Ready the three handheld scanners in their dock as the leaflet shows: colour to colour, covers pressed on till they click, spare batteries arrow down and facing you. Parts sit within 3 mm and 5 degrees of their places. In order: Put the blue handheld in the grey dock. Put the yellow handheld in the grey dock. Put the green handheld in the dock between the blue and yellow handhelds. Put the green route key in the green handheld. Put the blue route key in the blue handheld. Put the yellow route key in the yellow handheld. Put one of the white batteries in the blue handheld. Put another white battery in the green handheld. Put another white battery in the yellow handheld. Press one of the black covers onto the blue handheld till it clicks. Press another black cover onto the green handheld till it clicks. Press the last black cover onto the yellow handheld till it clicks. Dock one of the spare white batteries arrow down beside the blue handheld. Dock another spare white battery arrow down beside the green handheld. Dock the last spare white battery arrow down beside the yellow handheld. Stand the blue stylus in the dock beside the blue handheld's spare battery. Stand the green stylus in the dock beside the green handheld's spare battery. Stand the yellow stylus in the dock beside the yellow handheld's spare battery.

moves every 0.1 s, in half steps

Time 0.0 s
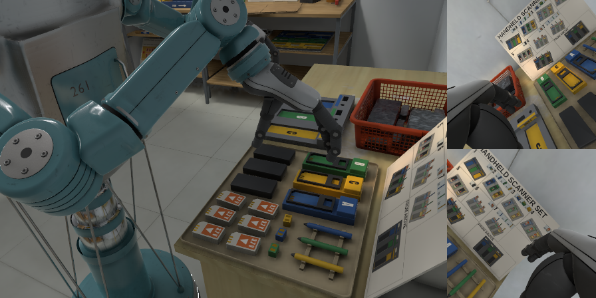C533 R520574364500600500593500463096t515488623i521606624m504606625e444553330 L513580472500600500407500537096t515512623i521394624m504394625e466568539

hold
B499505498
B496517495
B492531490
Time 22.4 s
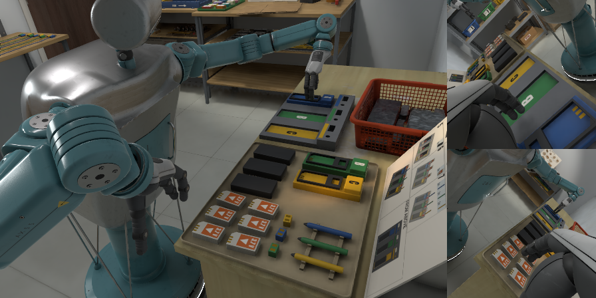C533 R466592348499600500534500594096t515488623i521606624m504606625e403583322 L569625528501600501546498589071t515496624i521410625m504410625e515591554

L476472412t500499500
L473492398
L472502392498498502500e502508494
L472502392
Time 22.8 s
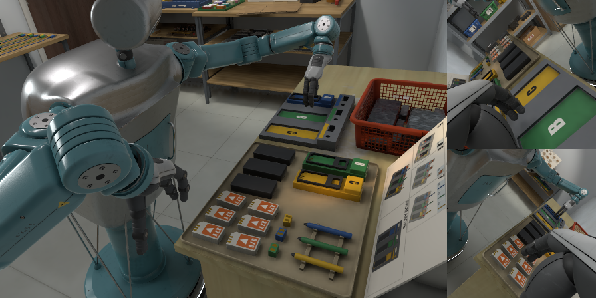C533 R466592348499600500534500594096t515488623i521606624m504606625e403583322 L563623507501600502545498589069t515495624i521412625m504411625e515592554

L472502392
L470504391
L470504391
L472502392
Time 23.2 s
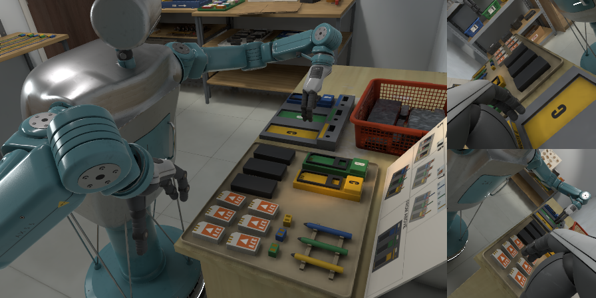C533 R466592348499600500534501594096t515488623i521606624m504606625e403583322 L557623487501600501545498589069t515495624i521412625m504411625e519596548

L472502392
L472502392e528512446
L472502394e528508442
L476500394
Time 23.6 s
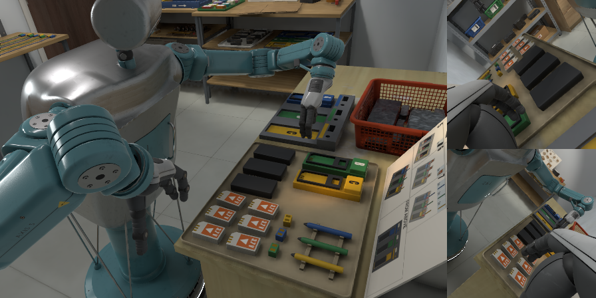C533 R466592348499600500534501594096t515488623i521606624m504606625e403583322 L551624461501600501545499589069t515495624i521412625m504411625e525599536

L482500392
L492498389
L504496390
L514496391
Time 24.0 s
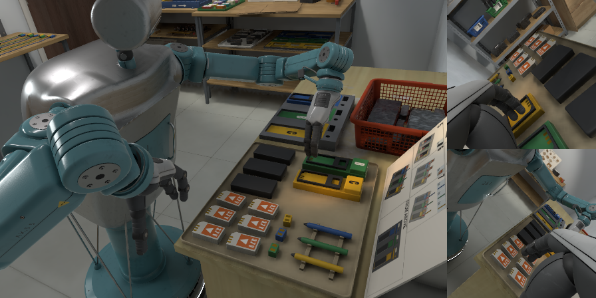C533 R466592348499600500534501594096t515488623i521606624m504606625e403583322 L549623440500600501545499589069t515495624i521412625m504411625e531600517

L520500393
L524506397498500500500
L516516417
L508524440
